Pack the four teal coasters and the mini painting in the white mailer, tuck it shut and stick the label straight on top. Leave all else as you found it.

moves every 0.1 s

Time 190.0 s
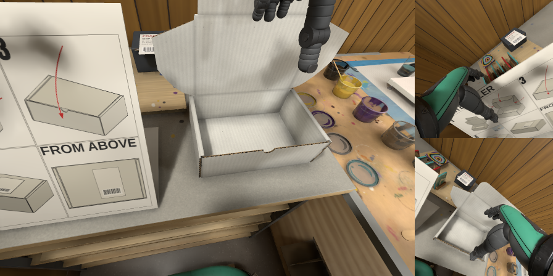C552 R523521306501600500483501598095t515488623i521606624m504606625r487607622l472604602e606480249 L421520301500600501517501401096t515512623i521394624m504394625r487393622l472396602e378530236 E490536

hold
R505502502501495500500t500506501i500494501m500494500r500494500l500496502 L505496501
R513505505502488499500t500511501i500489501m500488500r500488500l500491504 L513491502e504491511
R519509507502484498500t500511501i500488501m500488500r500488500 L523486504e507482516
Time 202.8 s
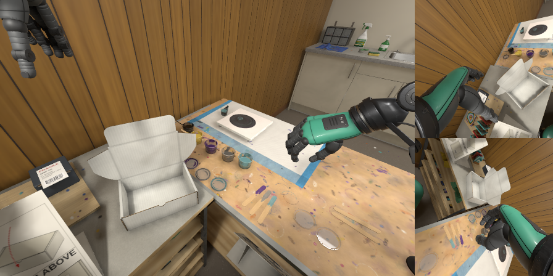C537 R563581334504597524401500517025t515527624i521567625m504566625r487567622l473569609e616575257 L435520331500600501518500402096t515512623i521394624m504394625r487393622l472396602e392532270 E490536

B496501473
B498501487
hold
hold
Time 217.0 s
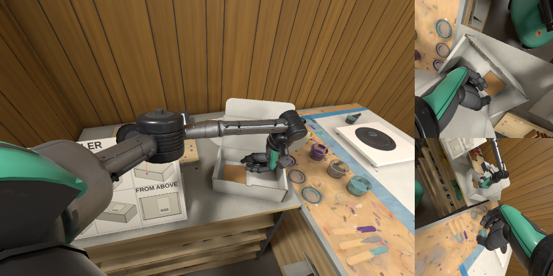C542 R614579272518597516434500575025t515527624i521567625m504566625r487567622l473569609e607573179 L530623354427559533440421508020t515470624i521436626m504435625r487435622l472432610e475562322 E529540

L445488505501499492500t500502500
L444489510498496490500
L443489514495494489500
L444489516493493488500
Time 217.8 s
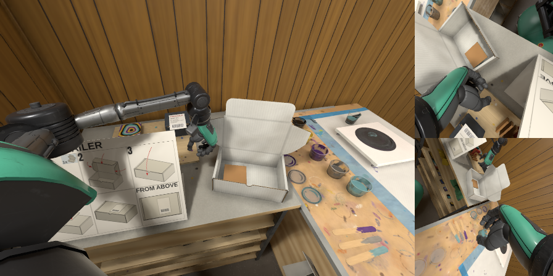C542 R615580272518597516434500575025t515527624i521567625m504566625r487567622l473569609e607573178 L485615364448585513415447504021t515471624i521435626m504435625r487435622l472432610e421556321 E529540

L445491519494490487500
L445491519494489487500
L445491519495489487500
L445492519495489486500
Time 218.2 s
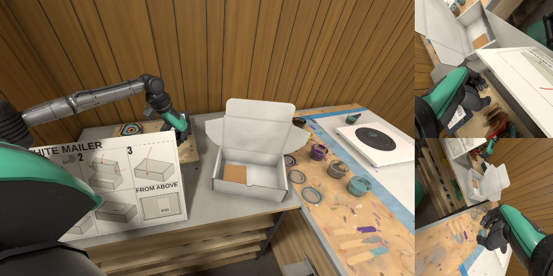C542 R615580272518597516434500575025t515527624i521567625m504566625r487567622l473569609e607573179 L463611372465594500407465494021t515471624i521435626m504435625r487435622l472432610e404549312 E529540

L445493519496489486500
L445494519497490486500
L444497518499491485500
L445501517500492484500
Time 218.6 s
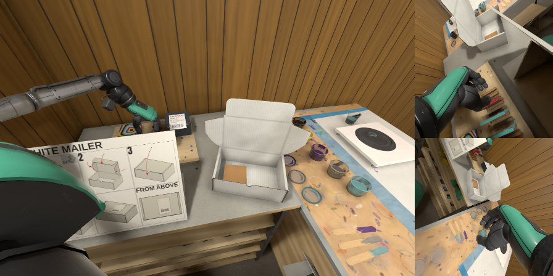C542 R615580272518597516434500575025t515527624i521567625m504566625r487567622l473569609e607573178 L440610379487599493403486482021t515471624i521435626m504435625r487435622l472432610e397544305 E529540

L449508514503495485500
L457516511506499487500
L473522506505501494500
L489524502503502499500
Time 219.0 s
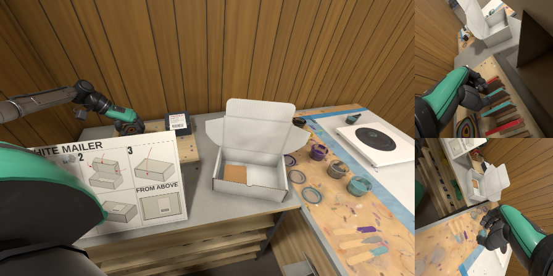C542 R615579272519597516434500575025t515527624i521567625m504566625r487567622l473569609e607573179 L426617383501600499402501479021t515471624i521435626m504435625r487435622l472432610e396544303 E529540

L498516500
L500506500
hold
L500499500500500501500
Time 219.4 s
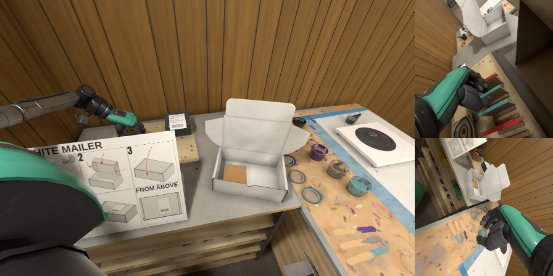C542 R615580272519597516434500575025t515527624i521567625m504566625r487567622l473569609e607573179 L425620383500600500402500480021t515471624i521435626m504435625r487435622l472432610e396546304 E529540

hold
hold
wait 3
L501500500
hold
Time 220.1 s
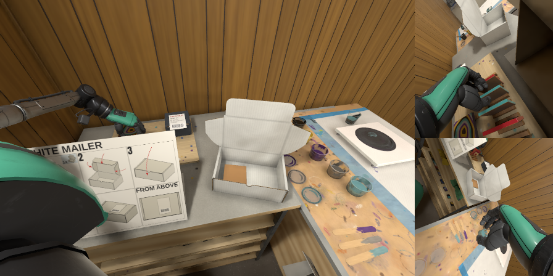C542 R615579272519597516434500575025t515527624i521567625m504566625r487567622l473569609e607573179 L425620384500600500402500480021t515471624i521435626m504435625r487435622l472432610e396546304 E529540

hold
L500499500
hold
L500504501
L501514503e506505506
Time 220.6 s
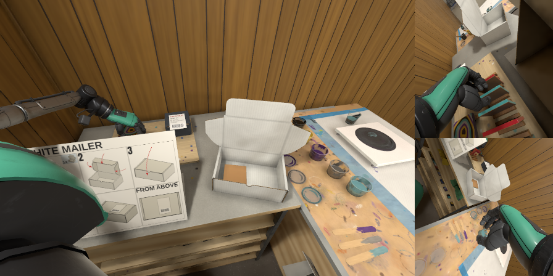C542 R615579272519597516434500575025t515527624i521567625m504566625r487567622l473569609e607573179 L425621384500600500402500480021t515471624i521435626m504435625r487435622l472432610e396546304 E529540

L501519504
L502517504
L501513502
hold
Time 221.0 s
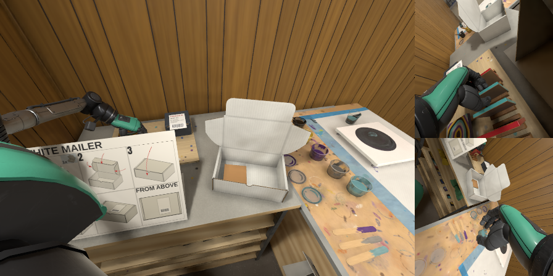C542 R615579272519597516434500575025t515527624i521567625m504566625r487567622l473569609e607573178 L426627385500600500402500480021t515471624i521435626m504436625r487435622l472432610e399549306 E529540

L500501500
hold
Lt500495500i500506500m500504501r500506500l500506500
hold
Lt500495500i500507499m500505500r500506499l500507499
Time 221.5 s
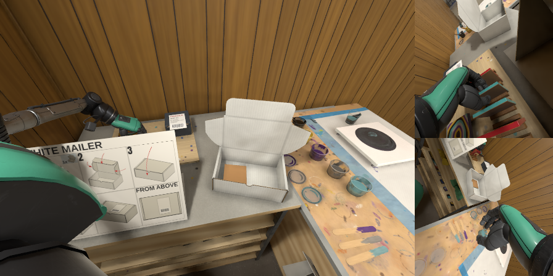C542 R615579272519597516434500575025t515527624i521567625m504566625r487567622l473569609e607573178 L426627385500600500402500480014t515468624i521440626m504438626r487439622l472437610e400550307 E529540

Lt500496500i500507499m500506499r500506499l500506499
Lt500496500m500506500r500506500l500506500
Lt500496500i500505500m500505500r500505500l500505500
Lt500501500i500499500m500505500r500502500l501504500
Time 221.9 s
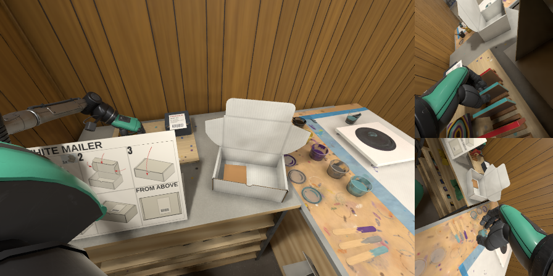C542 R615579272519597516434500575025t515527624i521567625m504566625r487567622l473569609e607573179 L426627385500600500402500480005t515466625i521445626m504445626r487446622l472444609e400550307 E529540

Lt501494498i500502499m500501499l501504500
Lt501486496i500505498m500501499r501502499
Lt502480493i500509497m500503498r501503499l500502500
Lt502480493m500504498
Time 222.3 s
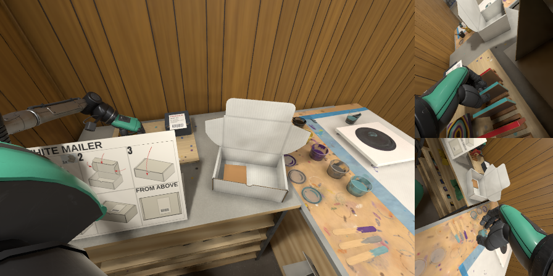C542 R615579272519597516434500575025t515527624i521567625m504566625r487567622l473569609e607573179 L426627385500600500402500481003t515464625i521446625m504446625r488446622l472447610e400550307 E529540

Lt502480493i499510496m501505498
Ll501502499
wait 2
L500494500
L500488500
L500480500
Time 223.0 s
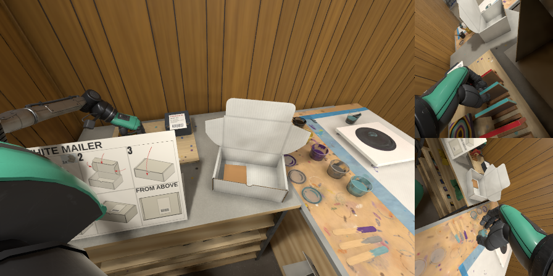C542 R615579272519597516434500575025t515527624i521567625m504566625r487567622l473569609e607573178 L426625385500600500402500481003t515464625i521446625m505446625r488446622l473448609e399549306 E529540

L500473500
L503464500500500503500
L507459500500500507500
L517458498500502512500i499512496
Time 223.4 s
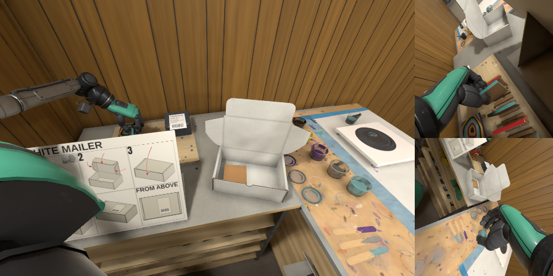C542 R615579272519597516434500575025t515527624i521567625m504566625r487567622l473569609e607573179 L428610385493600500402493481003t516463624i521445626m505446625r488447622l473449609e396543304 E529540

L527461494501504516500
L537468488504507516500
L543475483506509515500
L546482480506511514500
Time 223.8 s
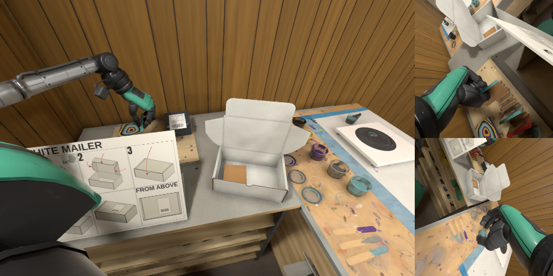C542 R615579272519597516434500575025t515527624i521567625m504566625r487567622l473569609e607573179 L443597380471595508405472490003t516463624i521445626m505446625r488447622l473449609e395539303 E529540

L548487479507512513500
L551492478507512512500t500482493i499513494
L553495478507511512500
L554498479506509511500
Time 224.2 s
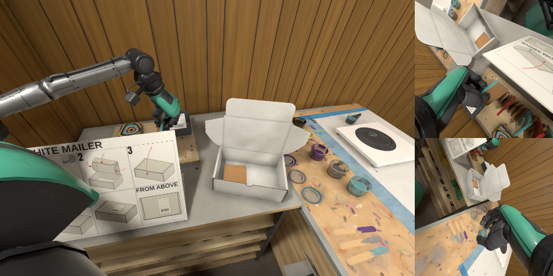C542 R615579272519597516434500575025t515527624i521567625m504566625r487567622l473569609e607573179 L463594372457587523411455501003t516463624i521445626m505446625r488447622l473449609e399543308 E529540

L554501480505508511500e529514525
L555505482503506510500e538516528
L555508485502504510500
L555511487500502509500
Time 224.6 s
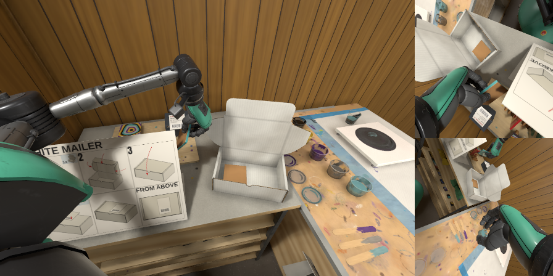C542 R615579272519597516434500575025t515527624i521567625m504566625r487567622l473569609e607573179 L486596365446579530419442505003t516463624i521445626m505446625r488447622l473449609e415550319 E529540

L554513489498501508500
L554516491496500508500
L553518493496499508500
L553521493495499507500
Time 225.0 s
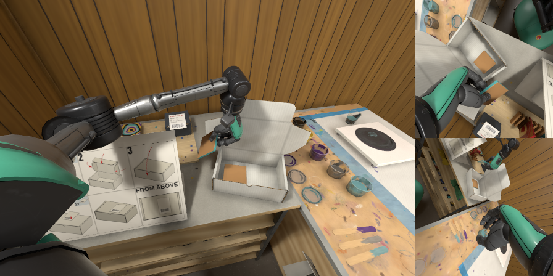C542 R615579272519597516434500575025t515527624i521567625m504566625r487567622l473569609e607573178 L508603361437573525426433508003t516463624i521445626m505446625r488447622l473449609e439557327 E529540

L552522494494498507500
L550524495493498507500
L546525496494498506500
L533526497496499505500
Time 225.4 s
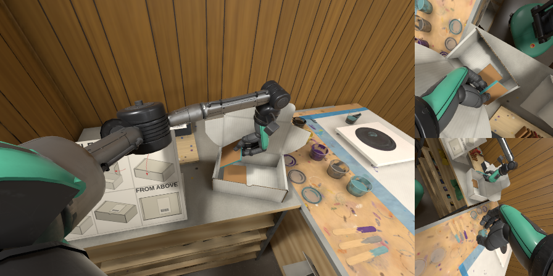C542 R615579272519597516434500575025t515527624i521567625m504566625r487567622l473569609e607573178 L528612359429568516433427513003t516463624i521445625m505446625r488447622l473449609e467559326 E529540

L519525499498500503500t499482493l499500500
L507516500
L501506500
L499501500500500499500
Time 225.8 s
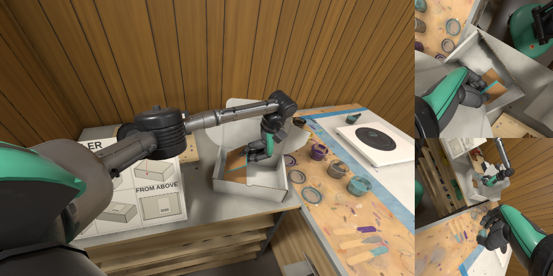C542 R615579272519597516434500575025t515527624i521567625m504566625r487567622l473569609e607573178 L531618359427567516435426514003t516464624i521445625m505446625r488447622l472449609e476561323 E529540

hold
hold
L501511503
L500523505
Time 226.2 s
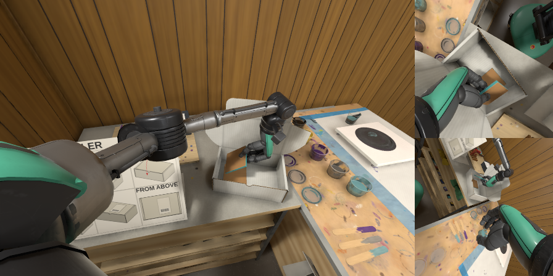C542 R615579272519597516434500575025t515527624i521567625m504566625r487567622l473569609e607573179 L531621359427567515434426514003t516464624i521445625m505446625r488447622l472449609e476561323 E529540

L499530503
L500529501
L500524500
L500516500t499486495i499509496m500504498r500501500
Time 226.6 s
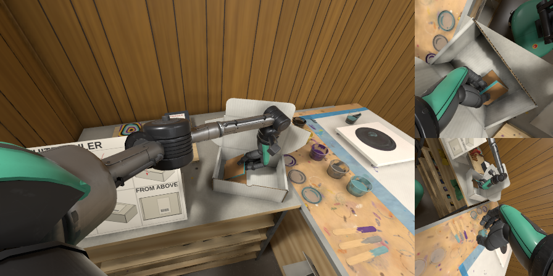C542 R615579272519597516434500575025t515527624i521567625m504566625r487567622l473569609e607573178 L531632360427567515435426514003t516464624i521445625m505446625r488447622l472449609e479565320 E529540

L501509499t500495499i500503499m500501500
L502506499t500501500i500499500m500499500r500499500l500499500
L504506499t500501500i500499500m500499500l500499500
L506508498t500501500i500498500m500498500r500498500l500498500
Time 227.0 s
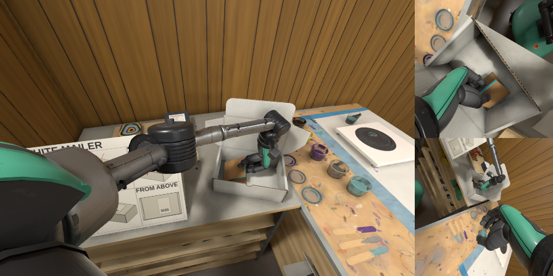C542 R615579272519597516434500575025t515527624i521567625m504566625r487567622l473569609e607573179 L532635360427567515434426514007t516466625i521444626m505445626r488446622l472447609e481566318 E529540

L508510498t500502500i500498500m500497500r500497500l500498500
L509512498t500505500i500494500m500493500r500492500l500494500
L508512499t500508500i500490500m500490500r500489500l500486500
L507511499t500506500i500492500l500488500
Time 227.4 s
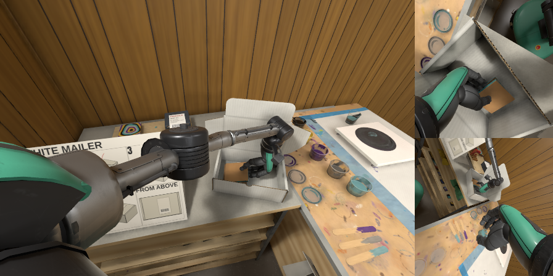C542 R615579272519597516434500575025t515527624i521567625m504566625r487567622l473569609e607573179 L535640359427567515435426514021t515472625i521435626m504436626r488436622l472436609e488566314 E529540

L507507499r500495500l500492500
L508503499l500496500
L510501498t500500499
L509500498
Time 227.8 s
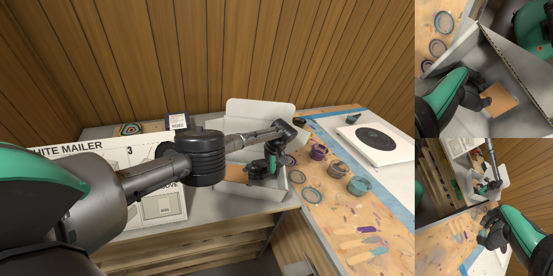C542 R615579272519597516434500575025t515527624i521567625m504566625r487567622l473569609e607573179 L539642358427567515434426514025t515474624i521433626m504435625r488433622l472431609e496564310 E529540

L506500498m499498500
hold
hold
hold
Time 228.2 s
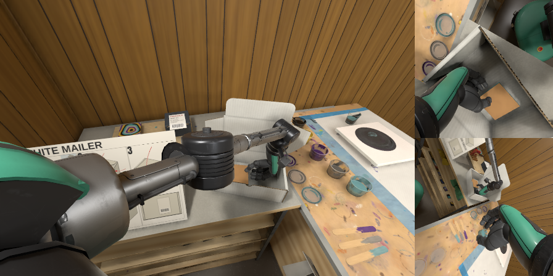C542 R615579272519597516434500575025t515527624i521567625m504566625r487567622l473569609e607573179 L540642358427567515434426514025t515474624i521433626m504434625r488433622l472431609e500563307 E529540

Lm500498500
L500499500t500498500i500502500m500501500r500502500l500502500
L501490500m501500500
L502480500500501501500t500493499i499505499m500502500
L501469498502502502500t501486497i499508498m500504499e479494522
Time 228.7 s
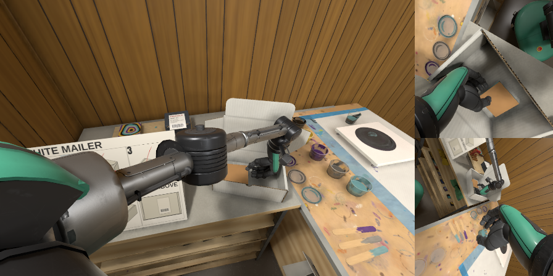C542 R615579272518597516434500575025t515527624i521567625m504566625r487567622l473569609e607573179 L540638358427567516435426514020t516471624i521436625m504435625r488435622l472432609e496563310 E529540

L500462495504503503500t499501501i500499500m500501500
L492467490507504505500
L484474488510505505500t499507502m500498501
L469481492509503501500
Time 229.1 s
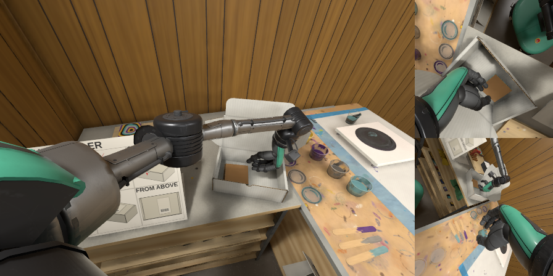C542 R615579272518597516434500575025t515527624i521567625m504566625r487567622l473569609e607573179 L538624355425561527439421510020t515470625i521435625m504436625r488435622l472432609e483561320 E529540

L456483498505500497500
L447484505500497493500
L445484510496495491500e432494511
L445484513494493490500e434491505
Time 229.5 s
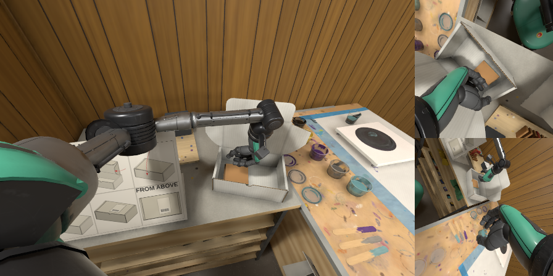C542 R615579272518597516434500575025t515527624i521567625m504566625r487567622l473569609e607573178 L518618356431566527432427507021t515471625i521435625m504435625r488435622l472432609e456560327 E529540

L446484514493492489500
L447485515493491488500
L447485516493491488500
L446487516493491489500
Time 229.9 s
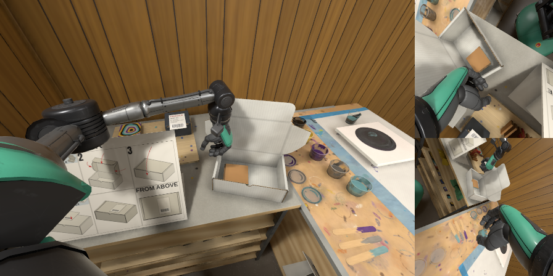C542 R615579272518597516434500575025t515527624i521567625m504566625r487567622l473569609e607573179 L496612362441580513420440504021t515471625i521435625m504435625r488435622l472432609e430557324 E529540

L445488515494491489500
L445489515494491489500
L445490515495492489500
L446493515496492489500
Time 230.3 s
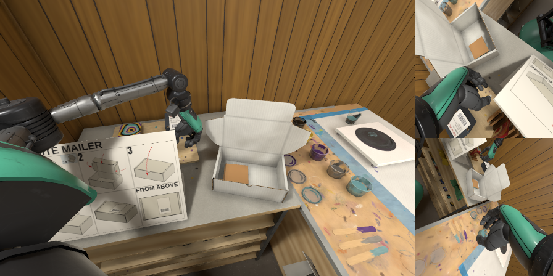C542 R615579272518597516434500575025t515527624i521567625m504566625r487567622l473569609e607573179 L474608368454589500411454499021t515471625i521435625m504435625r488435622l472432609e411551316 E529540

L445495515497492489500
L445497515498493489500
L445499514499494489500
L445503513501495489500
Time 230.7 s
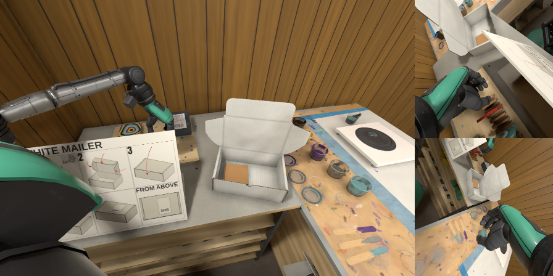C542 R615579272518597516434500575025t515527624i521567625m504566625r487567622l473569609e607573179 L452607373470595494405469491021t515471625i521435625m504435625r488435622l472432609e399545307 E529540

L445505513502495489500
L445508512503496489500
L446510511503497489500
L449514510504498489500
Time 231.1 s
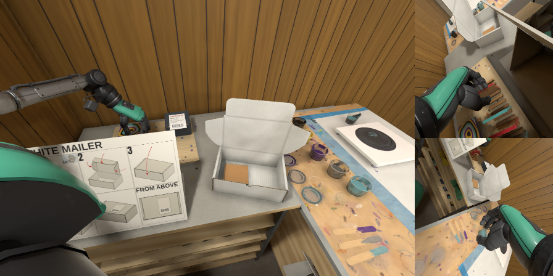C542 R615579272518597516434500575025t515527624i521567625m504566625r487567622l473569609e607573179 L429610379486599496402486484021t515471625i521435625m504435625r488435622l472432609e394540301 E529540

L455518509504498489500
L468521507503498491500
L483521503501498494500
L494514501
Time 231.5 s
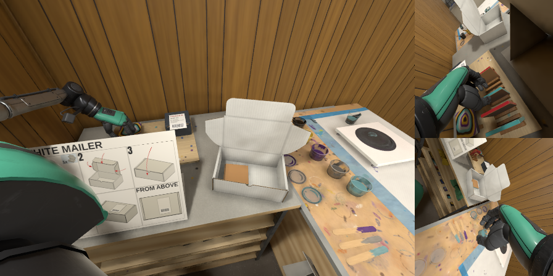C542 R615579272519597516434500575025t515527624i521567625m504566625r487567622l473569609e607573178 L416618382499600500402499481021t515471625i521435625m504435625r488435622l472432609e395543302 E529540

hold
hold
hold
L501510501
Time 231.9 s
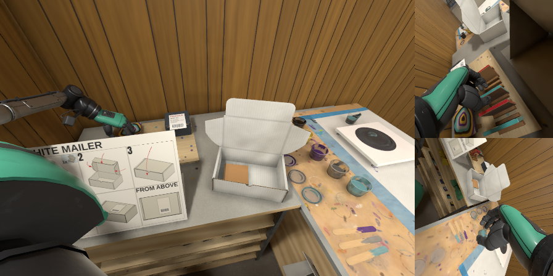C542 R615579272519597516434500575025t515527624i521567625m504566625r487567622l473569609e607573179 L415619382500600500402500481021t515471625i521435625m504435625r488435622l472432609e395544303 E529540

L501519503
L501522504
L501516504
L501509502
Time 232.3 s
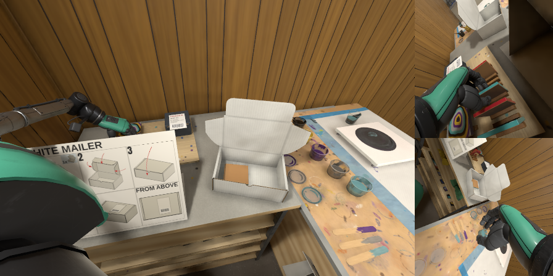C542 R615579272519597516434500575025t515527624i521567625m504566625r487567622l473569609e607573178 L416627383500600499402500480021t515471625i521435625m504435625r488435622l472432609e398549305 E529540

hold
hold
Lt500496500i500502500m500503500r500504500l500503500
Lt500494500i500505500m500505500r500506500l500505500
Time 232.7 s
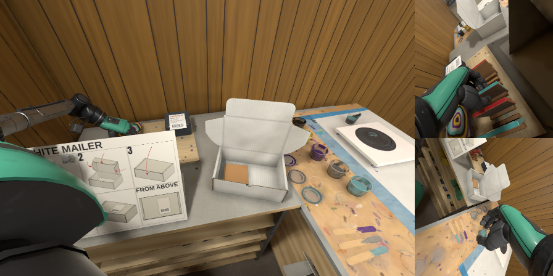C542 R615579272519597516434500575025t515527624i521567625m504566625r487567622l473569609e607573179 L416628383500600500402499481019t515470625i521435625m504436625r488436622l472433609e398550305 E529540

Lt500494500m500505500r500506500l500505500
Lt500494500i500505500m500506500r500506500l500505500
Lt500495500i500505500m500505500r500506500l500505500
Lt500495500i500505500m500506500r500506499l500505500
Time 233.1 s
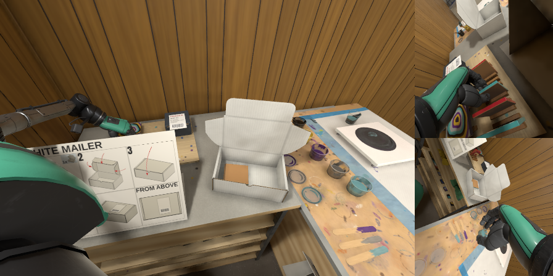C542 R615579272519597516434500575025t515527624i521567625m504566625r487567622l473569609e607573179 L416628383499600500402499481006t515464625i521442625m504443626r488444622l472440609e398550305 E529540

Lt500499499i500505500m500501499r500500499l500505500
Lt501493498i500502499m500502499r500502499l500506500
Lt501485495i500504498m500503498
Lt502479493i499507497m500505498
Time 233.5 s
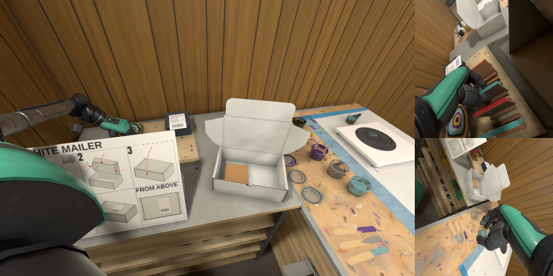C542 R615579272519597516434500575025t515527624i521567625m504566625r487567622l473569609e607573179 L416628383499600500402499481004t515463625i521444625m504444625r487445622l472446610e398550305 E529540

Lt502477492i499509497m500505498r501503499
Lt502478492l501502499
Lt502479492
Li500509496m501506497
hold
L500499500
L500494500
L500488500
